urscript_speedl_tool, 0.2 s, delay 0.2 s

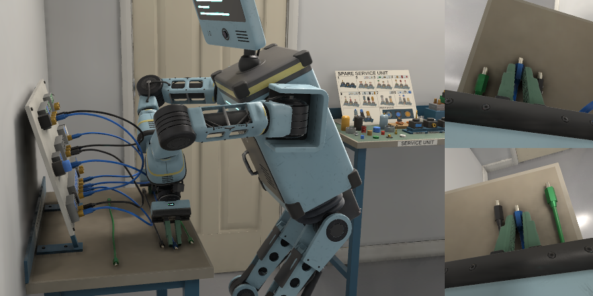R -243 658 2093, -16 70 69, 97 0 23, 14. L -129 658 1605, 17 71 -69, -97 0 -23, 14. Base. Camera 674, 0 23 97, 100 -1 0

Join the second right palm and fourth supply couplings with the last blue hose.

speedl(in_tool([0.033, 0.017, -0.044, 0.12, -0.05, -0.05]), a=5) # right
rq_move(254) # right
speedl(in_tool([0.025, -0.050, -0.012, -0.08, 0.00, 0.16]), a=5) # left
rq_move(254) # left
set_base([0.000, 0.000, 0.00])
